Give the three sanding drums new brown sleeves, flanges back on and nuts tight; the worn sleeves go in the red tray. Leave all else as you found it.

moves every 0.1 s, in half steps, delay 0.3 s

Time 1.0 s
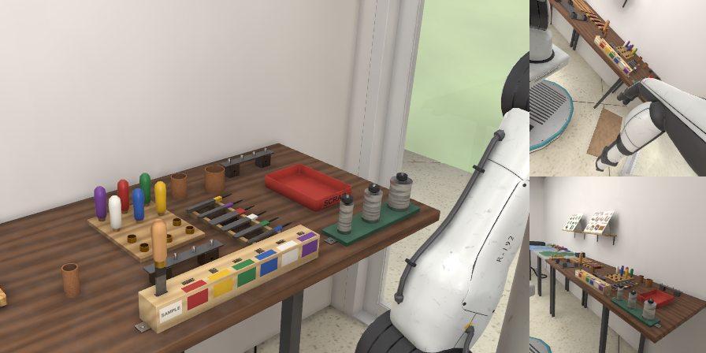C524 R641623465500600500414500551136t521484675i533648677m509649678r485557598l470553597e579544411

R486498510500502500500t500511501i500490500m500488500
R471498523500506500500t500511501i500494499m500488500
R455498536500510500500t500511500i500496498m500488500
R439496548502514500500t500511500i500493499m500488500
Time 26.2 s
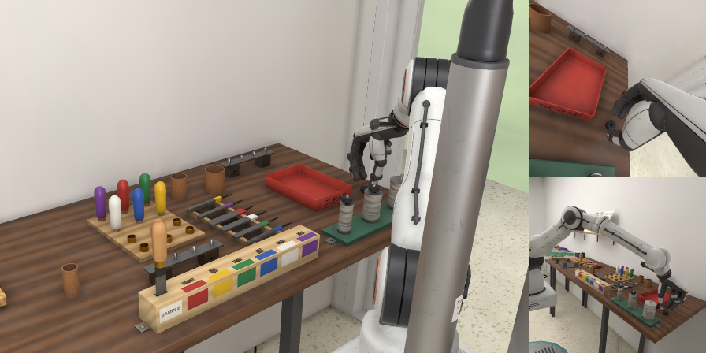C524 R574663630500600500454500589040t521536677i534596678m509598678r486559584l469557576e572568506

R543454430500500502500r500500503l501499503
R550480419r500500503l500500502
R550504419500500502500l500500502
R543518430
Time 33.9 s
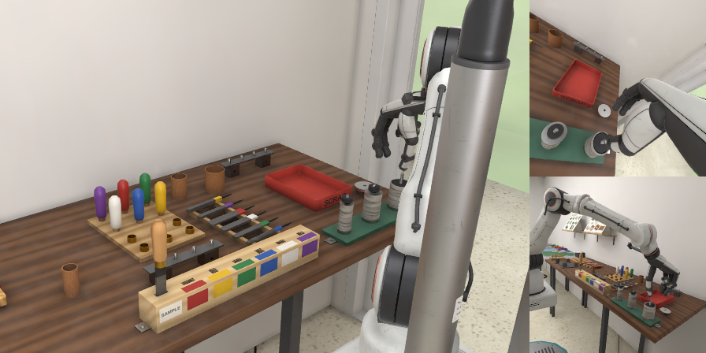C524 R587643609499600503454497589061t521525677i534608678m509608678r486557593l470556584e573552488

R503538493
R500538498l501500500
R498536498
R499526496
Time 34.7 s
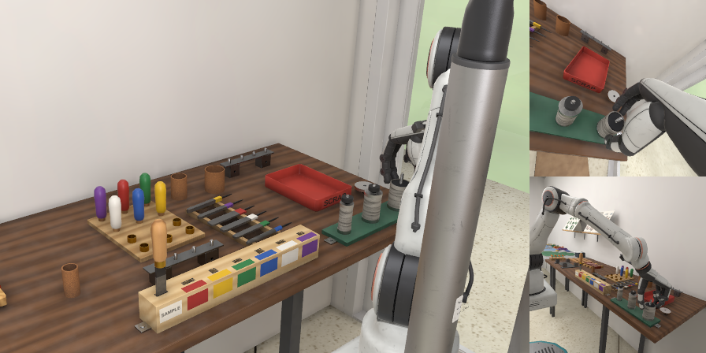C524 R591657603499600502454498589061t521525677i534608678m509608678r486557594l470555584e576552487

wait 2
Rt500505500i500495500m500495500
hold
Rt500505500i500495500m500495500
Rt500504500i500495500m500495500
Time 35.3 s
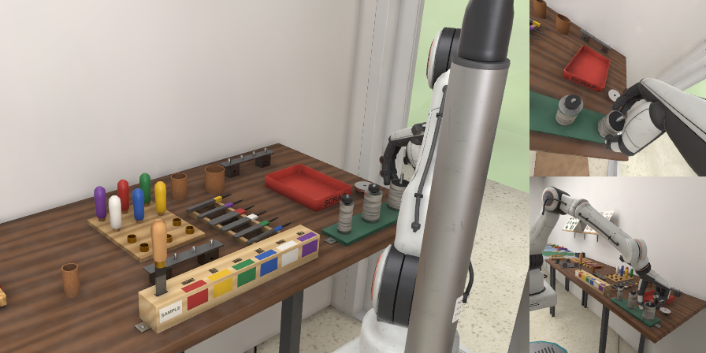C524 R591658603499600502454498589061t521525677i534608678m509607678r486557594l470555584e576553487

Rt500504500i500495500m501500500
Rt500504500i500500499m500501500
Rt500503499i500498499m500498499
Rt500506499i499496500m500494499r500501497l500501497
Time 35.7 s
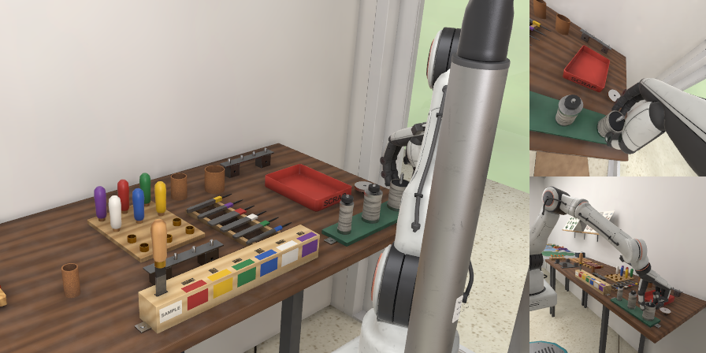C524 R591657603499600502454498589049t521531677i534602678m509602678r486557594l470555584e576552487

Rt501508498i499494499m500493498r500500496l501500496
Rr500500496l501501496
R499492496r500500496l501501496
R499482496r500500496
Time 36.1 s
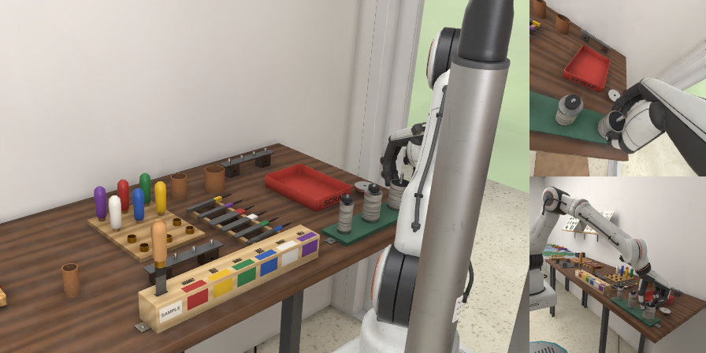C524 R591658603499600502454498589048t521532677i534601678m509602678r486558592l470556583e576553487

R500464498t501508499r500501496l500501497
R500446498r500501496l500501497
R497430496
R498424498r499501496l500501497
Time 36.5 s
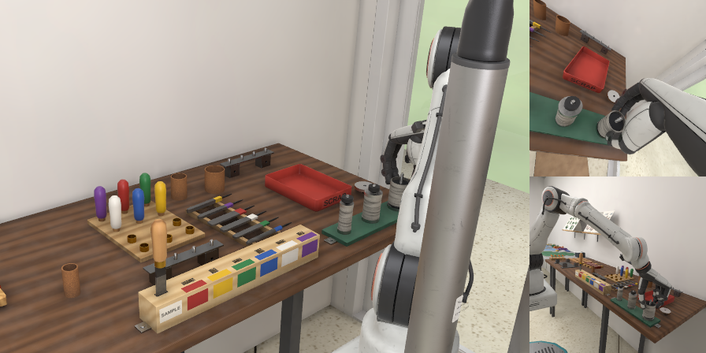C524 R591655603499600502454498589047t521533676i534601678m509601678r486557586l470557578e576552487

R494424499500498500500
R484430501500496500500
R464442504500490500500m500496499r500502498l500501498
R439458510500482500500
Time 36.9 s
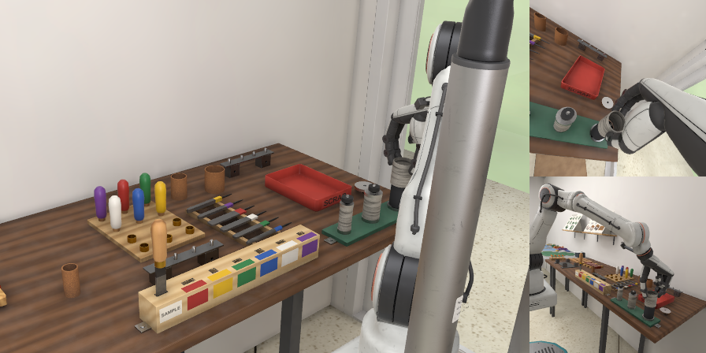C524 R591641603499600502454497589047t522532676i534601678m509601677r486558582l470559574e574549483

R417474512498474500500
R405488514498470500500
R401496514500470500500
R399500514500470500500
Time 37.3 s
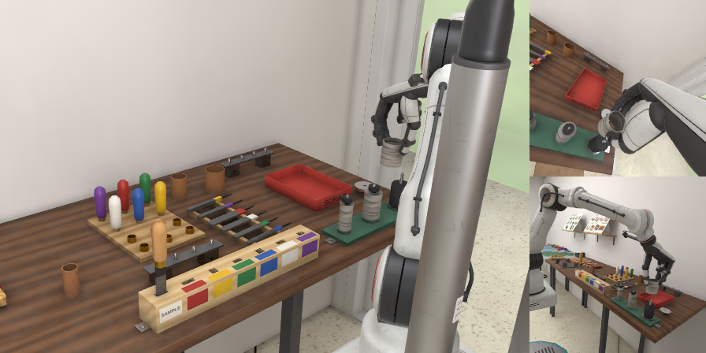C524 R581630605499600502445497584047t522532676i534601678m509601677r486560580l469560572e572548482

R399500514500470502500
R403504514500472502500
R411512513500474502500
R427526510500478502500
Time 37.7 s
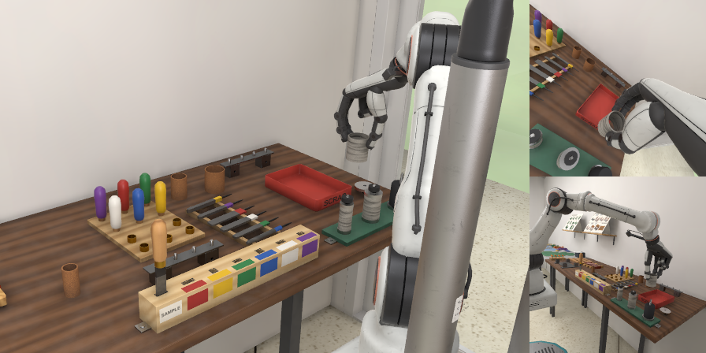C524 R559629608499600501427499569047t522532676i534601678m509601677r486560579l469560572e567551487

R450538506500486502500
R470544503502492502500
R486536500502496502500
R496524499
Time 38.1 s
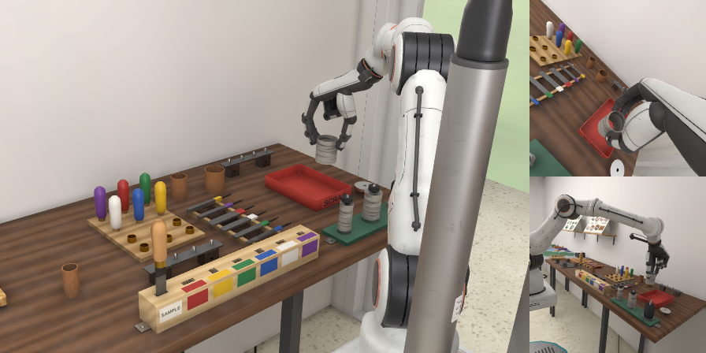C524 R541633612499600501416499554047t522532676i534601678m509601677r486560579l469560572e563556495

R500512498500500502500
hold
hold
hold
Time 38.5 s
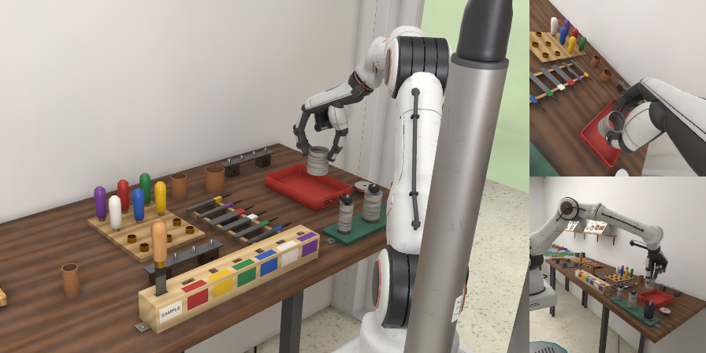C524 R538641612499600501414498552047t522532676i534601678m509601677r486560579l469560572e562558498

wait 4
R501496496
hold
hold
hold
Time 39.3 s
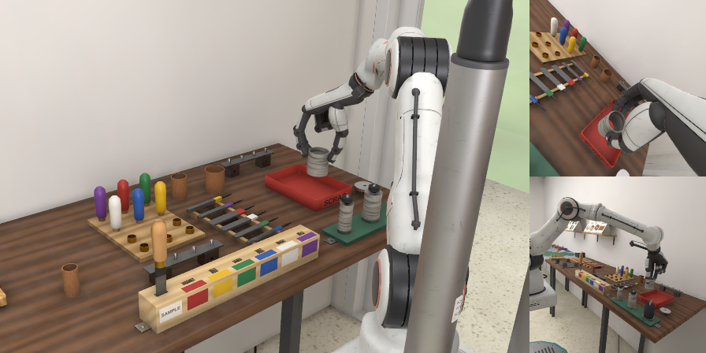C524 R538641612498600501415498552047t522532676i534601678m509601677r486560579l469560572e562558498

R502506498
R502516498
R502534498
R504546499
R504556499
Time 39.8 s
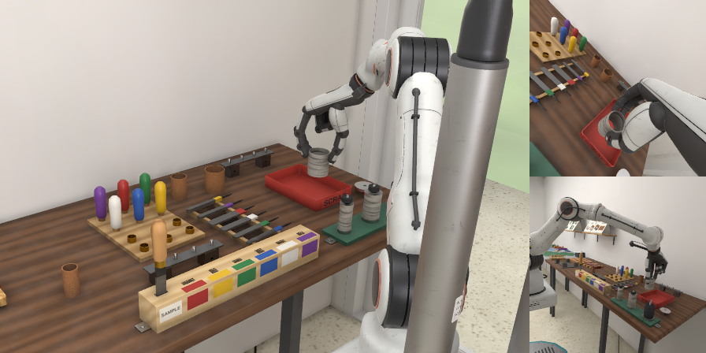C524 R539642612498600501415498552047t522532676i534601678m509601677r486560579l469560572e562558498

R502558498
R499552496
R499540496
R500524498
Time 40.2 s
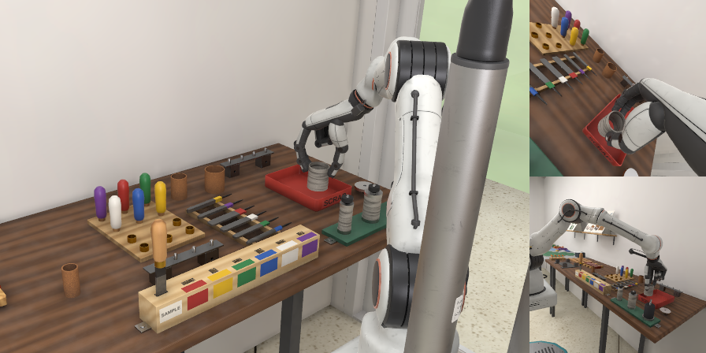C524 R539653612498600501414498552047t522532676i534601678m509601677r486560579l469560572e562560500

R500512498
hold
hold
hold
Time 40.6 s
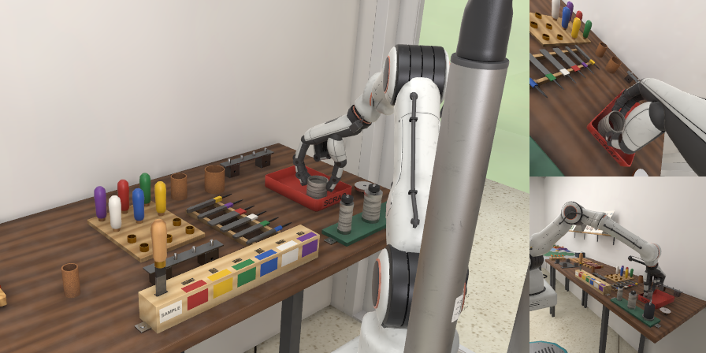C524 R539661612498600501414498552047t522532676i534601678m509601677r486560579l469560572e563562502

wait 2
Rt500505499i500498500m500498500
Rt501500500i500499500m500499500
Rt500499500i500501500m500501500
R502496498t500498500i500502500m500502500
R502488498t500498500i500503500m500503500
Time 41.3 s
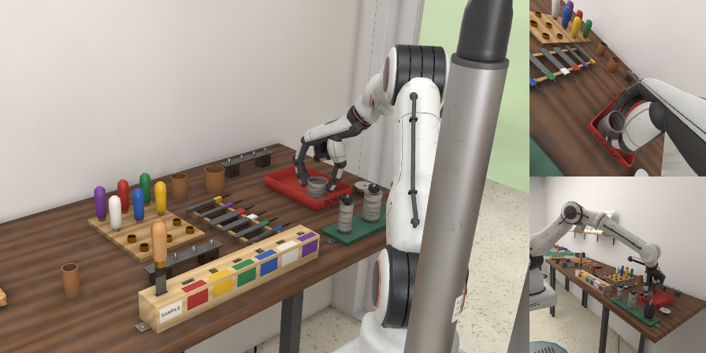C524 R539662612498600501414498552048t521532676i534601678m509601678r486560579l469560572e563562503

R500478498t500497500i500503500m500503500
R500464498t500495500i500504500m500504500r500500504l501498504
R500450498r500498505l500498504
R494436499500502500500m500502500r500496506l501497508
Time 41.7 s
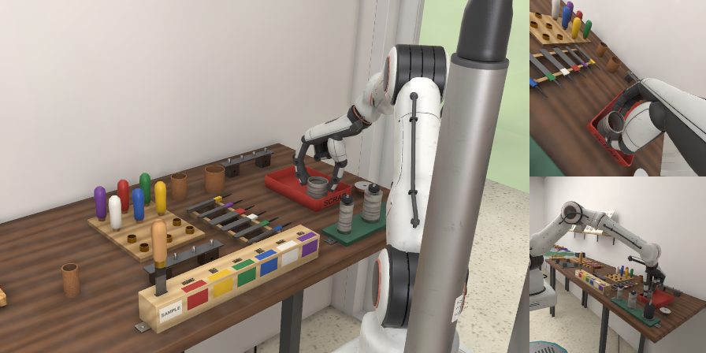C524 R539660612498600501414498552053t522529677i534604678m509604678r486560579l469560572e563562502

R484432501500504500500i500501500r500498508l500499505
R462434504500506500500l500500504
R441442510500510500500r500501505l500500502
R421464513500516500500r500500503l501500502
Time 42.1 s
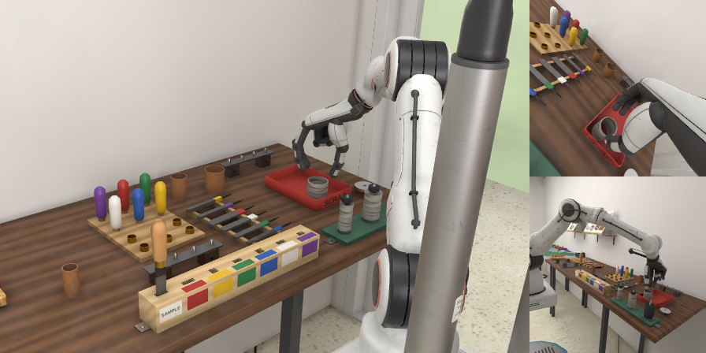C524 R538649612498600501415498553061t521525677i534607678m509607678r486557586l469556579e562560500

R407480515502518500500r500500503l501500502
R401492514502520500500l501500502
R399496516502520500500l500499502
R401500516502520500500l500499501
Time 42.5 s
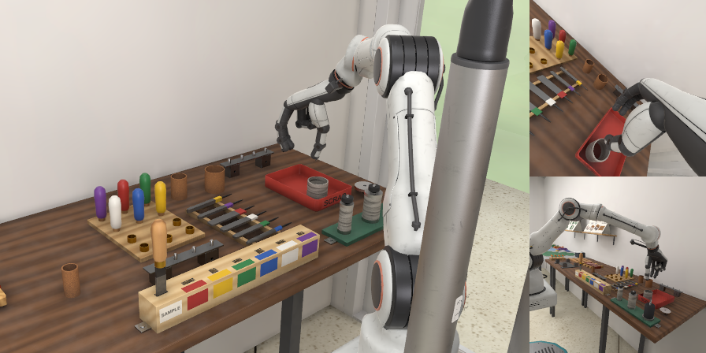C524 R524639615498600501421498561061t522525677i534608678m509608678r486557593l469557582e557558497

R401500516502520502500
R403498516502520502500
R405500516502518502500
R411506515502516502500
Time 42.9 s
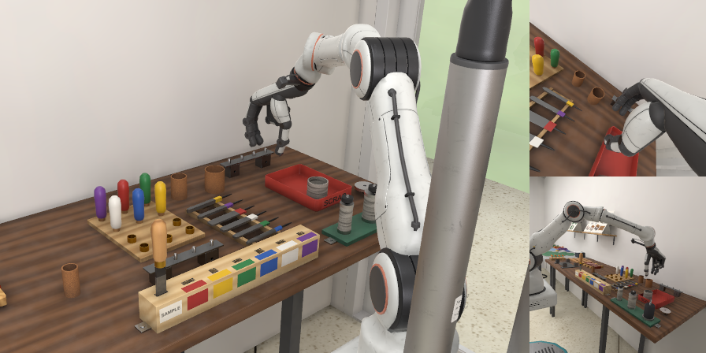C524 R503639620499600501431499572061t522525677i534608678m509608678r486557594l469556584e548559498

R425514512502516500500
R443522509502512500500
R462528506502506502500
R482526503502504502500
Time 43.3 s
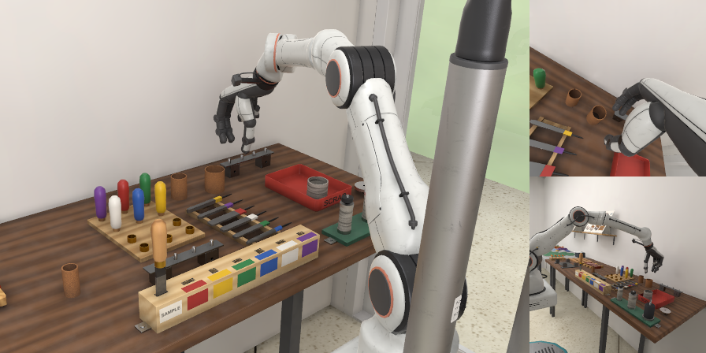C524 R483640624499600501441499581061t522525677i534608678m509608678r486557594l469556584e539563501

R496516501
R500506498
R502502498
hold
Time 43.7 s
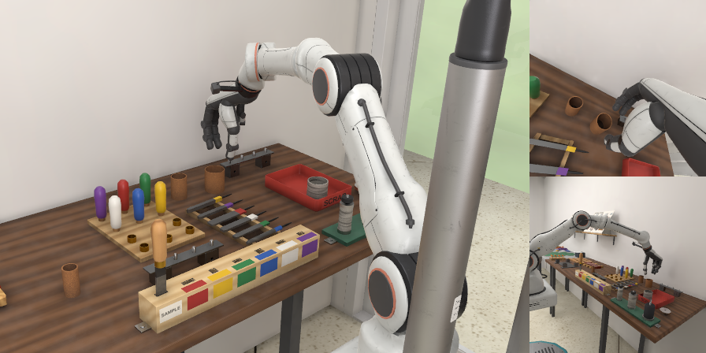C524 R476645625499600501446498584061t522525677i534608678m509608678r486557594l469556584e534567503

hold
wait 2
R492506503
R485516507
R481538507
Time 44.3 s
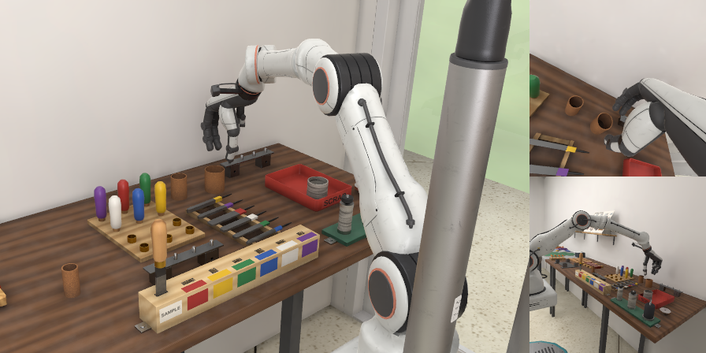C524 R476646625499600502446498584061t522525677i534608678m509608678r486557594l469556584e534567503

R483554509
R488562504
R496552501
R500534498
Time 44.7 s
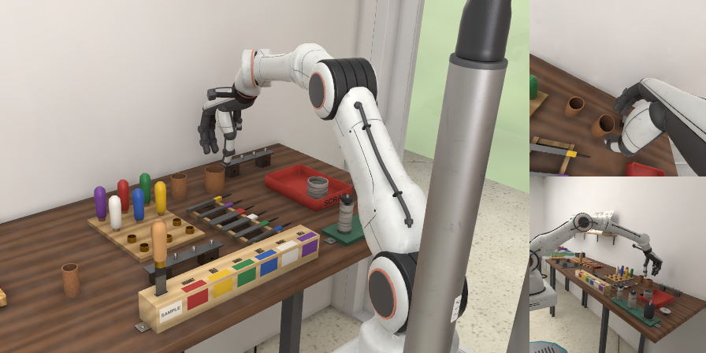C524 R473650627499600502446498584061t522525677i534608678m509608678r486557594l469556584e532570505

R502522498
hold
R502500498
hold
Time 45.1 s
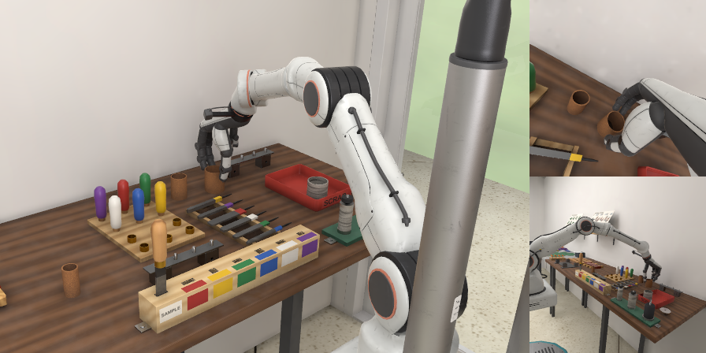C524 R472662628499600502446498584061t522525677i534608678m509608678r486557594l469556584e531574508

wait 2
Rt500505500i500496500m500495500
hold
Rt500505500i500495500m500495500
Rt500504500i500496500m500495500
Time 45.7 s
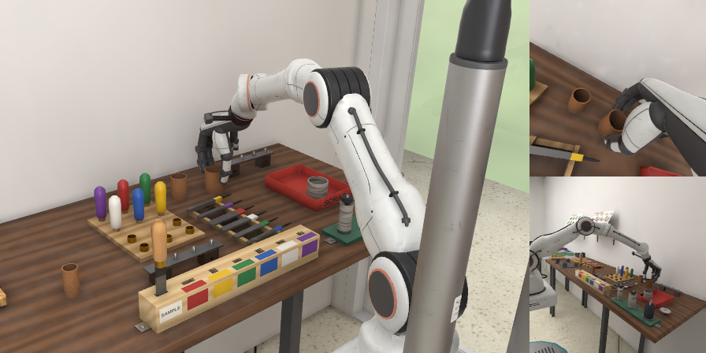C524 R472663627499600502446498584061t522525677i534608678m509608678r486557594l469556584e531574508

Rt500504500i500496500m500495500
Rt500499500i500496500m500495500
Rt500501500i499500500m500499500
Rt500506499i499499500m500499499r500500498l501500499
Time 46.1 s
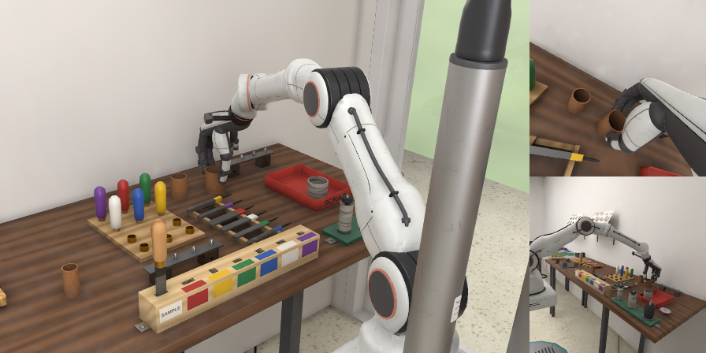C524 R472663627499600502446498584050t522530677i534602678m509601678r486557594l469556584e531574508

Rt500511498i500498499m500498498r500500496l501501496
Rt500511498i500496499m500496498r500500496
R500492498i500495499m500494498r500500496l501501496
R500482498t501509499m500494499r500500496l501501497
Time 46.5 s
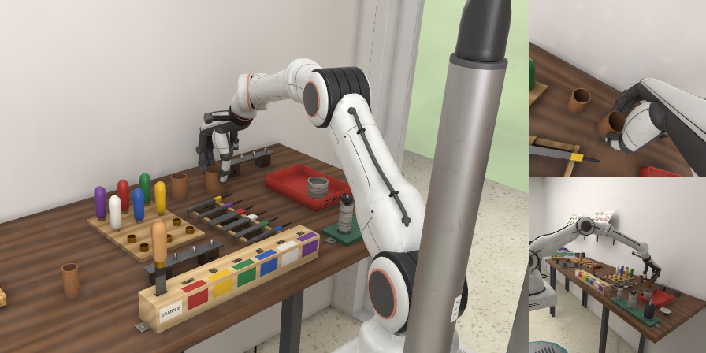C524 R472663627499600502446498584048t522530677i533601678m509600678r486557594l470556584e531574508

R500464500r500500496l500501497
R502448498r499501496l500501497
R504432497r499501496l500501497
R508416497
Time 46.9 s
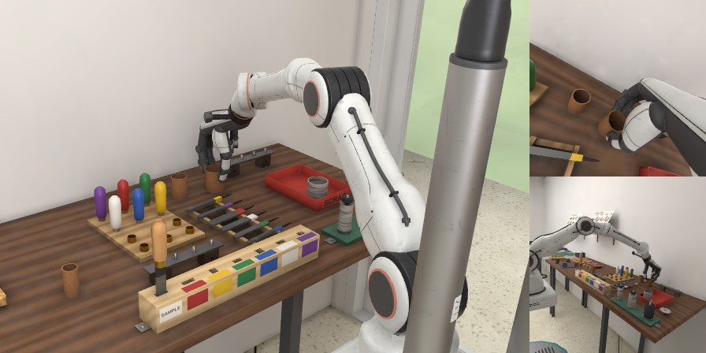C524 R472662627499600502446498584046t521532676i534600678m509599677r486557588l470557579e531574507

R517406495r500501496l500501497
R533406493
R553420489
R572440484500502500500r500502499l500500499
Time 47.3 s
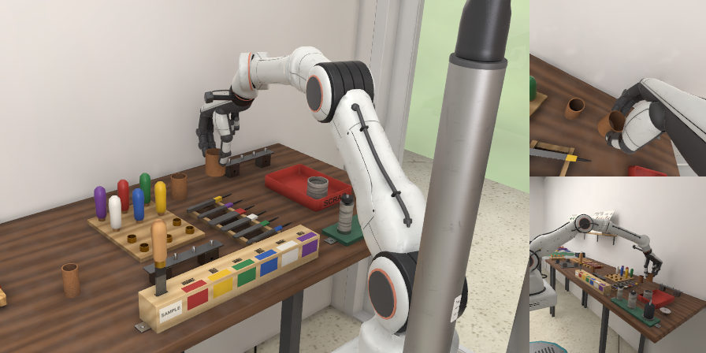C524 R472648627499600502446497584046t521532677i534600678m509599678r486558583l469559575e532571505

R588464482
R598484480498502500500
R604496479498504498500r499502499
R604500479
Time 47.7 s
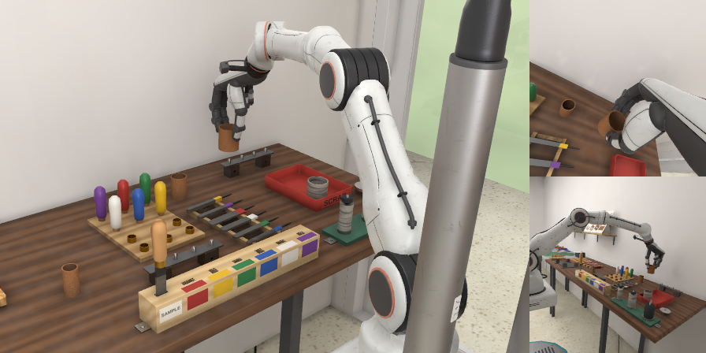C524 R483631625499600503446497584046t521532677i534600678m509599678r486559580l469559573e538563500

R600500478
R602500477498502500500
R604498477
R604498479500504498500
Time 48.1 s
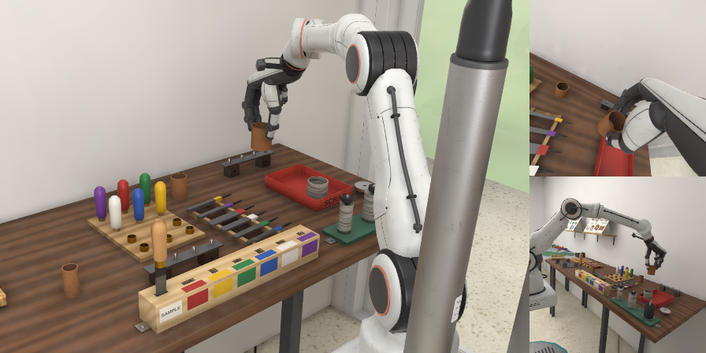C524 R505629621499600503448497585046t521532677i534600678m509599678r486561579l469559572e547555493

R602498479
R600498478498502498500
R602498479498502498500t502510498
R602498479
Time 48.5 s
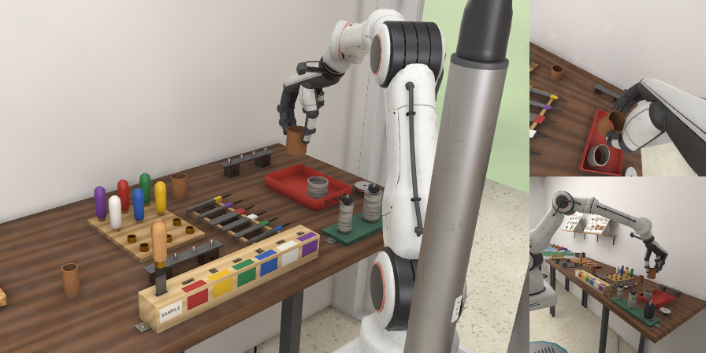C524 R527629616498600503450497586046t521532677i534600678m509599678r485561579l469559572e555550487

R600498478500502498500
R602500477498504498500
R600498478
R600498478500502500500
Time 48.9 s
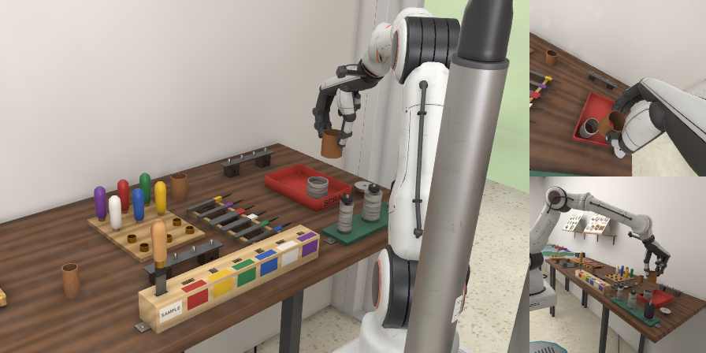C524 R549629612498600503451497587045t522532677i534600678m509599678r485561579l469559572e561548483

R598500478500502500500
R590502481500504498500
R574506484
R557512487
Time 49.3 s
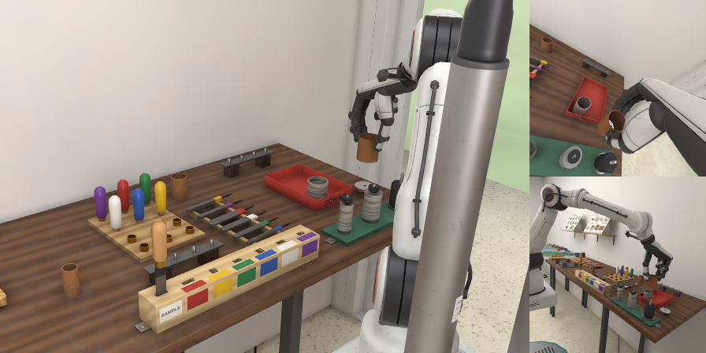C524 R571629607498600503452497588045t523533676i534600678m509599678r485561579l469559572e568547480

R537516492
R517516495
R506512497
hold
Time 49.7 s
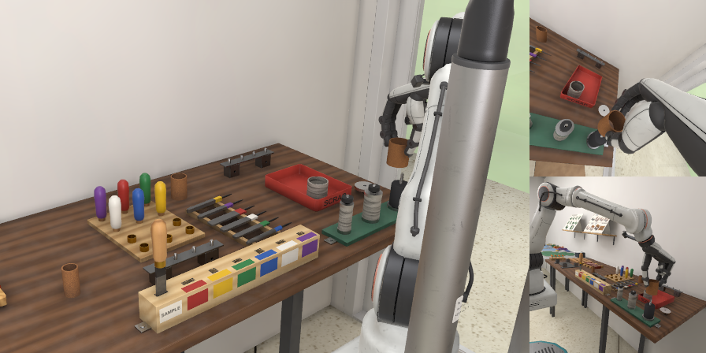C524 R588631603499600503454497589045t523533676i534600678m509599678r485561579l469559572e573548480

hold
hold
hold
hold
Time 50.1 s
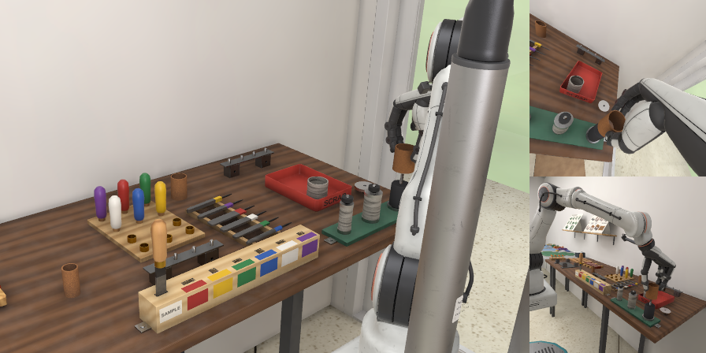C524 R591634603499600502454497589045t523533676i534600678m509599678r485561579l469559572e574548481

hold
hold
R498498498
Rt500509499
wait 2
R497506496
R498518498
R500530498
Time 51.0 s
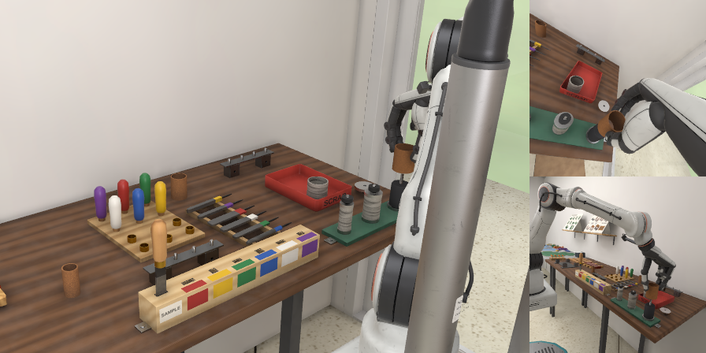C524 R591634603499600502454498589046t522532677i534600678m509599678r485561579l469559572e574548481

R500536498
R500534498
R500530498
R500528498
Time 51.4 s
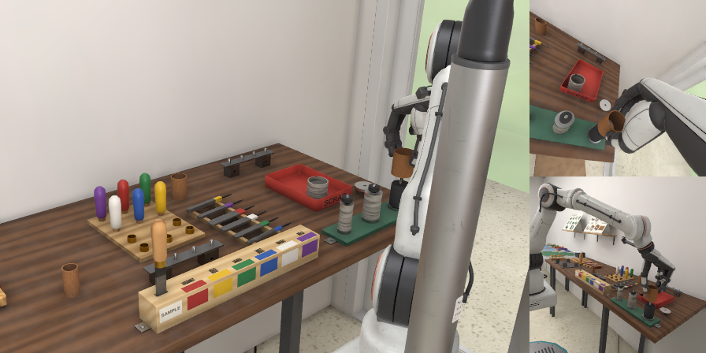C524 R590638603499600502454498589046t522532677i534600678m509599678r485561579l469559572e574549482

R500530498
R500538498
R497548496
R499544496
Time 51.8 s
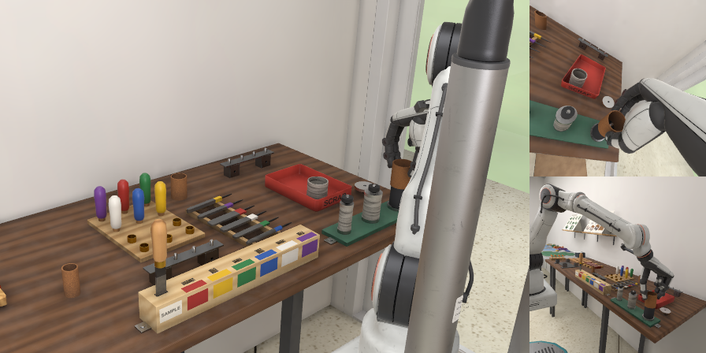C524 R591645603499600502454498589046t522532677i534600678m509599678r485561579l469559572e575550484

R499534496500502500500
R499524496
R497516496500500500500
R497508496
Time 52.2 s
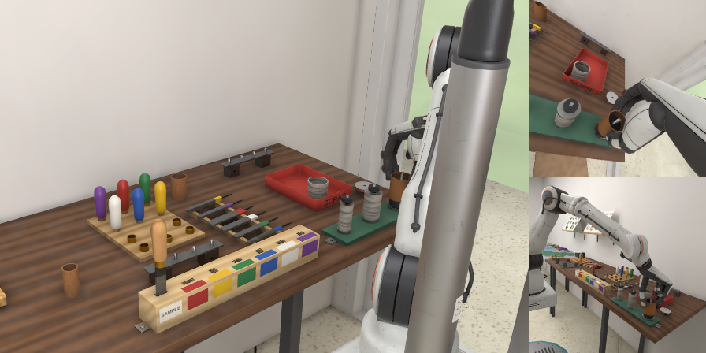C524 R591654603499600502454498589046t521533677i534600678m509599678r485561579l469559572e576552486

hold
hold
hold
hold
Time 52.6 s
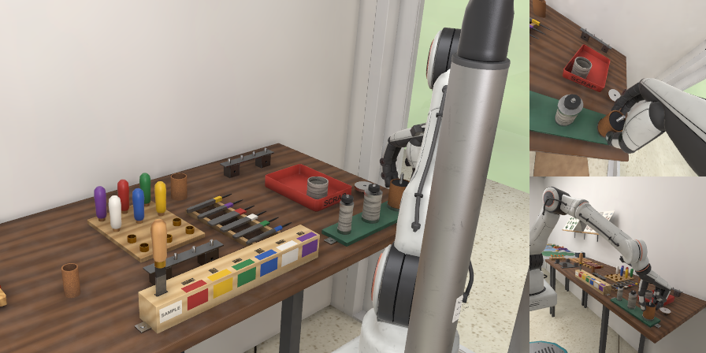C524 R591658603499600502454498589045t521533677i534600678m509599678r485561579l469559572e576553488

Rt501504499i499498500m500497499
Rt500499500i500499500m500499500
Ri500501500m500501500
R500496498t500499500i500502500m500502500
R500486498t500498500i500502500m500502500
R500474498t500497500i500503500m500502500
R500454498t500493500i500507500m500507500r500497504l501498504
R498444500i500505500r500498504
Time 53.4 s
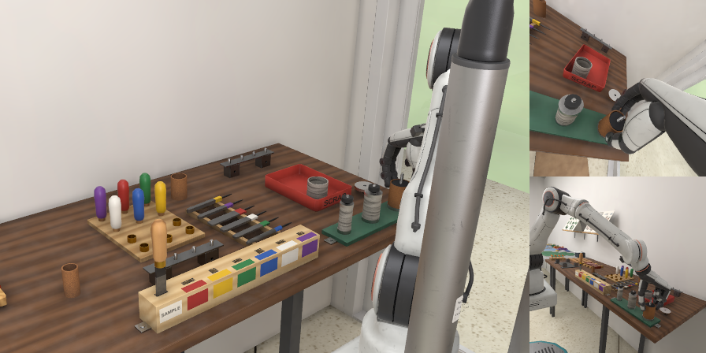C524 R591658603499600502454498589050t521531677i534602678m509602678r485561579l469559572e576553487

R491444510t501496500i500503500r500497509l501497508
R483452523r500499506l500499505
R469468548l501499503
R455482572r500500503l501500502
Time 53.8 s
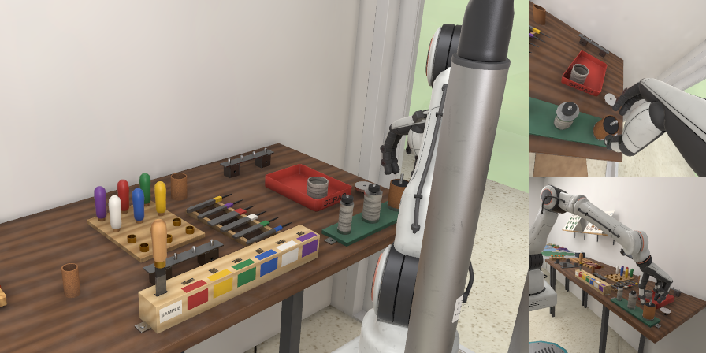C524 R590649604499600502454497589063t521524677i534608678m509608678r486559584l469557576e575551485

R449502583r500500503l501500502
R448518581r500500503l501500502
R458542564r500500503l500500503
R471560545r500499502
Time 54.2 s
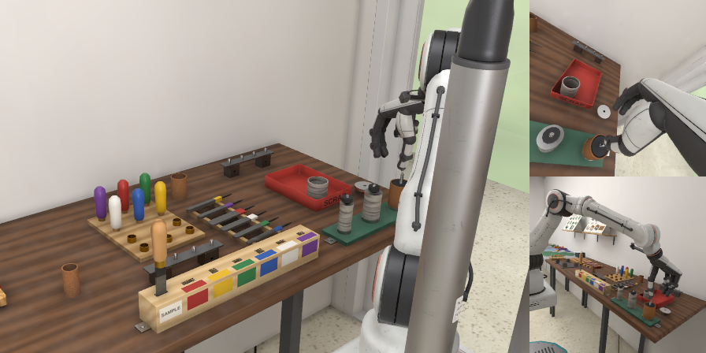C524 R583643616499600501454498589064t521524677i534608678m509609678r486558590l469556581e574554491

R484564525
R494554511l501500500
R498536502
R500524498
